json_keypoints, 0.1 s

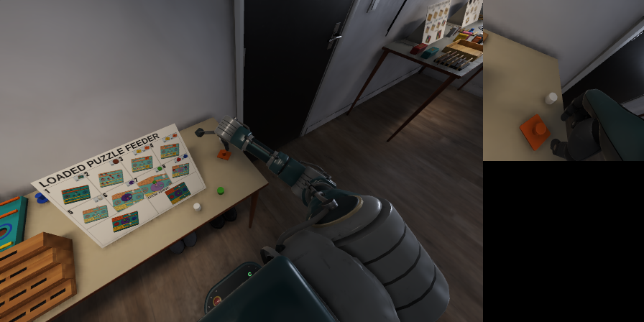R 583 -287 86, 0 0 -100, 86 -50 0, 20, tips 15 22 124, 15 72 125, 6 44 74, -10 40 66, -21 39 59. Base. Head -34 54. Camera 113 -45 691, 48 -33 -82, -57 -82 0
{"arm": {"points": [582.8, -286.3, 205.6, 565.5, -276.7, 85.5, 600.4, -297.0, 85.6], "thumb": [14.9, 22.5, 124.4], "index": [14.9, 71.9, 125.4], "middle": [6.1, 43.7, 74.1], "ring": [-9.8, 40.3, 65.7], "little": [-20.9, 39.4, 59.1]}, "base": [0.0, 0.0, 0.000], "head": [-0.602, 0.951]}

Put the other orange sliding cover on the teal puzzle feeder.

{"arm": {"points": [585.0, -283.5, 199.8, 567.6, -273.7, 79.8, 602.9, -294.3, 79.9], "thumb": [15.0, 22.3, 124.4], "index": [14.7, 71.6, 125.4], "middle": [6.0, 43.9, 74.3], "ring": [-10.0, 40.1, 65.4], "little": [-20.6, 39.4, 59.1]}, "head": [-0.600, 0.951]}
